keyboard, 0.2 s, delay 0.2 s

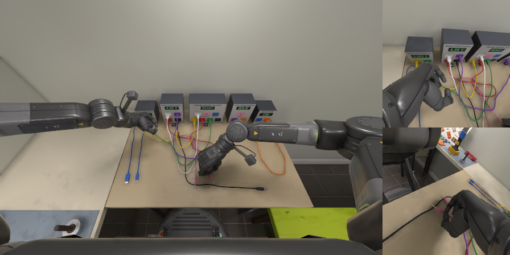R 71 559 197, 2 99 -14, -92 -4 -38, 0, tips 18 38 107, 19 53 109, 7 44 65, -10 42 58, -21 41 53. L -146 472 357, 66 74 -16, 16 -34 -92, 8, tips 18 -30 107, 18 -64 108, 7 -43 74, -10 -40 66, -21 -39 59. Base. Head 0 50. Camera 1385, 0 79 61, 100 0 0

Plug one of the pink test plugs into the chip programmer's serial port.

R> ring -1 1 -1 little 0 1 -1
